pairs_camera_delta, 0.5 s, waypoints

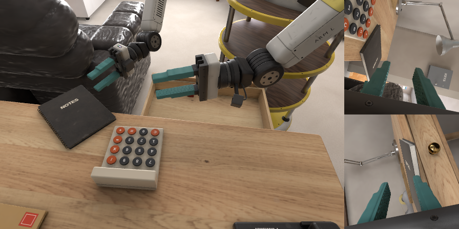R -250 -107 651, -62 66 -43, 8 59 81, 42. L -32 -69 491, -98 17 -1, -11 -64 -76, 42. Camera 564, -1 -66 -75

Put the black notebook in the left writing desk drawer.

R: position x=+7 y=+37 z=+6 rotation rx=-2.8 ry=-4.2 rz=-1.2 | L: position x=+0 y=+0 z=+0
